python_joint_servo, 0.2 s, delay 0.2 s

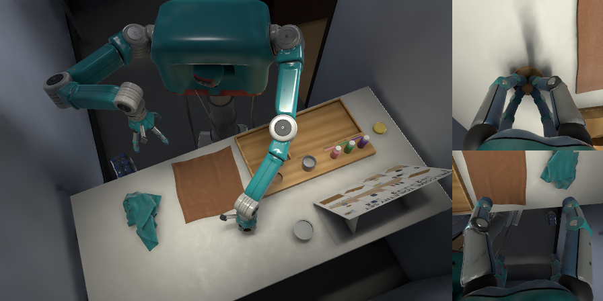R joints 80 59 -51 119 -76 105 14, 372 -201 360, 1 1 -100, -43 -90 -1, 126, tips 0 -73 123, 72 0 123, 0 72 123, -72 0 123. L joints 70 14 -80 32 -97 66 -93, 590 144 27, 6 -1 -100, -58 -81 -3, 11, tips 0 12 123, 12 0 123, 0 -13 123, -13 0 123. Torso joints 541. Base. Camera 909 164 1355, -43 -8 -90, -6 100 -6
right.servo_j([1.404, 1.031, -0.883, 2.073, -1.335, 1.830, 0.244])
right.gripper.move(0.126)
right.move_thumb(0.000, -0.073, 0.123)
right.move_index(0.072, 0.000, 0.123)
right.move_middle(0.000, 0.072, 0.123)
right.move_ring(-0.072, 0.000, 0.123)
left.servo_j([1.228, 0.242, -1.399, 0.565, -1.686, 1.155, -1.626])
left.gripper.move(0.011)
left.move_thumb(0.000, 0.012, 0.123)
left.move_index(0.012, 0.000, 0.123)
left.move_middle(0.000, -0.013, 0.123)
left.move_ring(-0.013, 0.000, 0.123)
torso.move(0.541)
base.move(0.000, 0.000, 0.000)

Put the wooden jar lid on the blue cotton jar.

right.servo_j([1.404, 1.031, -0.883, 2.074, -1.335, 1.830, 0.245])
left.servo_j([1.286, 0.408, -1.399, 0.869, -1.687, 1.235, -1.473])
left.gripper.move(0.000)
left.move_thumb(0.000, -0.001, 0.115)
left.move_index(-0.007, 0.000, 0.112)
left.move_middle(0.000, 0.007, 0.111)
left.move_ring(0.006, 0.000, 0.111)
